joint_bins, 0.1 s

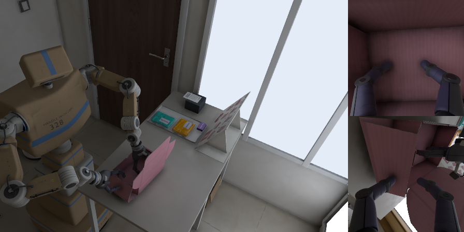R joints 71 37 -68 99 -51 -11 57, 501 -84 98, 39 65 -66, 0 71 70, 43, tips 0 -30 146, 0 30 147. L joints 102 1 -120 72 -56 1 -114, 522 96 19, 31 -4 -95, -13 -99 0, 59, tips 0 38 147, 0 -38 147. Torso joints 420. Base. Camera 1019 -741 1297, -29 69 -66, 88 47 10

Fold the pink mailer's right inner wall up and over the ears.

132 120 123 122 123 126 122 78 128 128 128 128 128 128 128 128 128 128 128 128 128 114 128 128 128 128 129 129 128 128 128 128
